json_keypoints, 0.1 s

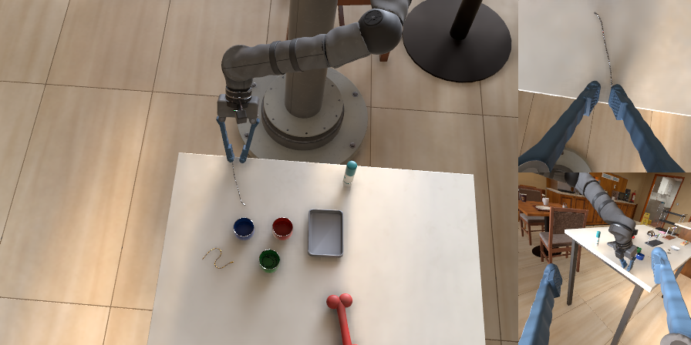R 346 -240 1067, 39 92 -7, 87 -34 36, 124. L 652 74 839, 50 20 -84, 38 -93 0, 14. Camera 1309 479 2277, -40 -21 -89, -45 89 -1
{"right": {"points": [298.9, -350.1, 1075.0, 283.7, -215.3, 1040.6, 408.5, -264.9, 1092.7]}, "left": {"points": [591.7, 49.9, 940.0, 658.0, 58.4, 838.9, 645.3, 89.5, 838.8]}}

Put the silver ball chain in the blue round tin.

{"right": {"points": [299.0, -350.2, 1075.0, 283.8, -215.3, 1040.6, 408.6, -264.9, 1092.7]}, "left": {"points": [586.3, 47.4, 938.3, 652.0, 56.0, 836.9, 639.3, 87.2, 836.9]}}
